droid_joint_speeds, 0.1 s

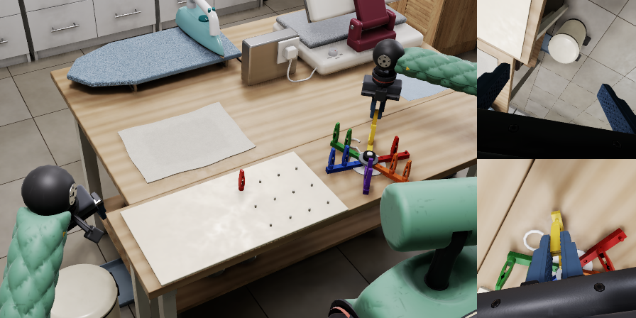R joints 108 58 -102 99 -81 92 77, 786 -393 100, 0 0 -100, -60 -80 0, 11. L joints 128 100 -85 125 -71 103 -133, 455 567 295, 37 -16 -91, -23 94 -26, 110. Torso joints 454. Base. Camera -440 630 1214, 69 -32 -65, -40 -92 3

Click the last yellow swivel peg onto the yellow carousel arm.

[0.00, 0.00, 0.00, 0.00, 0.00, 0.00, 0.00, 1.00, 0.00, 0.00, 0.00, 0.00, 0.00, 0.00, 0.00, 0.00, 0.000, 0.000, 0.000, 0.00]
